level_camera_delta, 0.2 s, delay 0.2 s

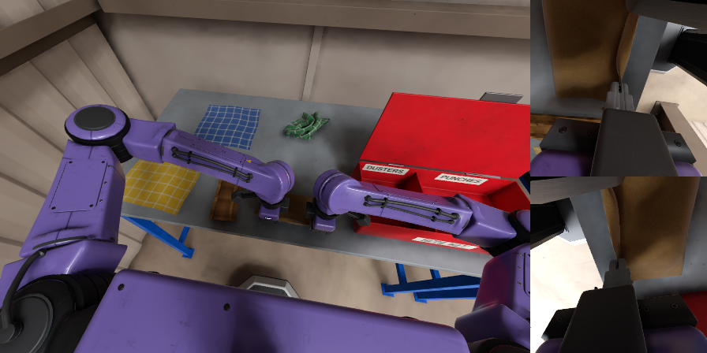R 150 553 195, 0 100 0, 19 0 98, 2. L 17 552 223, 0 100 0, -19 0 -98, 3. Base. Head 9 56. Camera 600, 0 83 56, 100 0 0

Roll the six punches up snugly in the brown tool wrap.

R500511500500500500501 L500512499500500500501 B500500500 E500499
